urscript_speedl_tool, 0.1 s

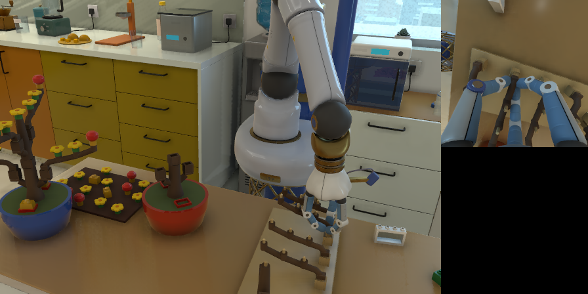R 240 527 728, 10 100 2, -52 6 -85, 7, tips 0 -15 145, 8 7 143, -7 6 143. Base. Camera 585, 1 42 91, 100 -1 0

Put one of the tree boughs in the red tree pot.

speedl(in_tool([-0.006, 0.002, -0.041, 0.00, 0.00, 0.00]), a=5)
rq_move(233)
set_thumb([0.000, 0.000, 0.000])
set_index([0.000, 0.000, 0.000])
set_middle([-0.016, -0.005, 0.012])
set_base([0.000, 0.000, 0.00])
